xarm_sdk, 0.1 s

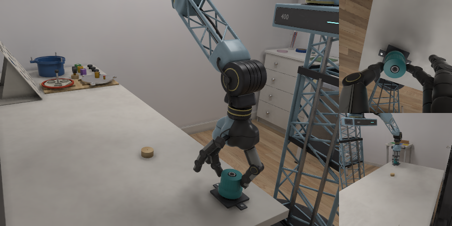R 502 210 73, 0 0 -100, 47 -88 0, 52, tips 0 -40 175, 30 95 176, 0 35 178, -30 95 177. Base. Camera 925 796 539, -34 -86 -38, -93 36 3
arm.set_servo_cartesian([502.2, 210.5, 72.6, -179.7, 0.1, 27.8])
arm.set_gripper_position(292)
arm.move_thumb(0.0, -40.5, 175.5)
arm.move_index(30.3, 94.7, 176.3)
arm.move_middle(0.0, 35.2, 177.8)
arm.move_ring(-30.3, 95.1, 176.5)
base.move(0.0, 0.0, 0.0)

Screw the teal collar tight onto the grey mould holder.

arm.set_servo_cartesian([502.3, 210.2, 72.4, -179.7, 0.1, 28.3])
arm.set_gripper_position(211)
arm.move_thumb(0.0, -22.2, 171.5)
arm.move_index(30.3, 94.6, 176.3)
arm.move_middle(0.0, 10.1, 170.3)
arm.move_ring(-30.3, 95.0, 176.6)
base.move(-0.1, 0.0, 0.0)
